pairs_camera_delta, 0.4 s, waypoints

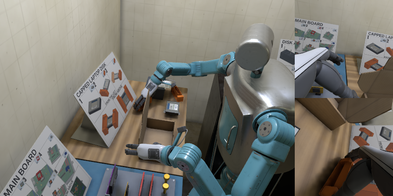R -21 27 1479, -30 61 73, -61 47 -64, 96, tips 15 -18 119, 21 108 122, 4 104 126. L -12 181 1012, -17 4 98, 98 -3 17, 96, tips 15 12 123, 21 -106 124, 4 -106 125. Base. Camera 939, 7 -80 -59

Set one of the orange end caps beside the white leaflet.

R: position x=-1 y=+13 z=+9 rotation rx=+0.1 ry=+0.0 rz=+0.0 grip=-1 thumb thumb_x=-1 thumb_y=+6 thumb_z=+2 index index_x=-1 index_y=-9 index_z=+3 middle middle_x=+1 middle_y=-11 middle_z=+1 | L: position x=-1 y=+0 z=+0 rotation rx=-0.1 ry=+0.1 rz=+0.0 | base forward=+0 left=+0 turn_left=+0.0
